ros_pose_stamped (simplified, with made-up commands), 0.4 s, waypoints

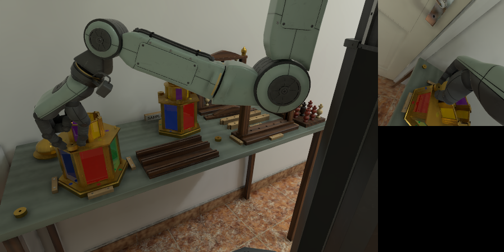R 551 44 155, 7 -19 -98, 93 37 0, 9, tips 17 36 149, 21 74 151, 8 52 85, -13 50 75. Base. Camera 200 469 423, 14 -89 -43, -99 -15 -1
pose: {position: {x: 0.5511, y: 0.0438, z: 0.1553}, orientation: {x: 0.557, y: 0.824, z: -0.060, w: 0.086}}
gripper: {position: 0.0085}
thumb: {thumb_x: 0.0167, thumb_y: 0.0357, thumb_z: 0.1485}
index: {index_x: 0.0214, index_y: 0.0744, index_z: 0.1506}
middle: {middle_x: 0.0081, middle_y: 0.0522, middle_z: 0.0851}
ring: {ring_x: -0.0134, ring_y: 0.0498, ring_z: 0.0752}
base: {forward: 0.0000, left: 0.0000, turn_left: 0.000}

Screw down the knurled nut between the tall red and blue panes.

pose: {position: {x: 0.5511, y: 0.0447, z: 0.1552}, orientation: {x: 0.558, y: 0.824, z: -0.058, w: 0.086}}
gripper: {position: 0.0137}
thumb: {thumb_x: 0.0120, thumb_y: 0.0325, thumb_z: 0.1487}
index: {index_x: 0.0280, index_y: 0.0766, index_z: 0.1501}
middle: {middle_x: 0.0081, middle_y: 0.0522, middle_z: 0.0847}
ring: {ring_x: -0.0134, ring_y: 0.0498, ring_z: 0.0749}
base: {forward: 0.0000, left: 0.0000, turn_left: 0.001}
